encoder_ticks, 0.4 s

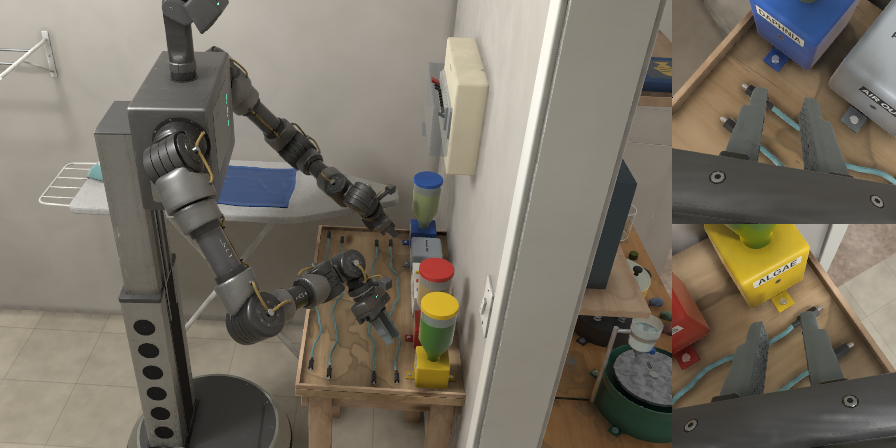R joints 31 33 -64 100 16 -88 64, 563 -291 101, 55 -39 -74, -42 -89 17, 27. L joints 35 18 -65 87 14 -91 66, 591 193 88, 50 38 -78, 43 -89 -16, 27. Torso joints 939. Base. Camera 422 -1563 1298, 0 83 -56, 100 1 2
2398,2425,1318,3181,2235,1042,2775,27,2447,2258,1310,3035,2208,1008,2798,27,939,0,0,2048

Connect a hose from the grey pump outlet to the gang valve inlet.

2362,2281,1507,2982,2375,944,2899,27,2446,2135,1450,2817,2362,936,2971,27,939,0,0,2048
